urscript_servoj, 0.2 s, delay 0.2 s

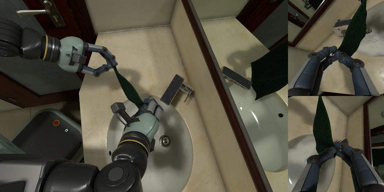R joints 58 104 58 46 -88 -34, 470 -516 1034, 72 20 -67, 68 -40 61, 0, tips 0 -5 146, 12 4 147, -12 4 147. L joints -49 101 95 -4 -49 50, 519 -347 1030, 56 -56 -62, -81 -19 -56, 0, tips 0 4 145, 12 -5 147, -12 2 145. Torso joints 573. Camera 346 -554 1451, 32 14 -94, 54 -84 6
servoj([1.0141, 1.8140, 0.058, 0.7969, -1.5294, -0.5911]) # right
rq_move(255) # right
set_thumb([0.000, -0.005, 0.146]) # right
set_index([0.012, 0.004, 0.147]) # right
set_middle([-0.012, 0.004, 0.147]) # right
servoj([-0.8490, 1.7625, 0.095, -0.0641, -0.8563, 0.8664]) # left
rq_move(255) # left
set_thumb([0.000, 0.004, 0.145]) # left
set_index([0.012, -0.005, 0.147]) # left
set_middle([-0.012, 0.002, 0.145]) # left
set_torso([0.573])

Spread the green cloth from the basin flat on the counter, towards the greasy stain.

set_thumb([0.000, 0.022, 0.128]) # right
set_index([0.012, -0.019, 0.135]) # right
set_middle([-0.012, -0.019, 0.135]) # right
set_thumb([0.000, -0.023, 0.128]) # left
set_index([0.012, 0.019, 0.134]) # left
set_middle([-0.012, 0.019, 0.135]) # left
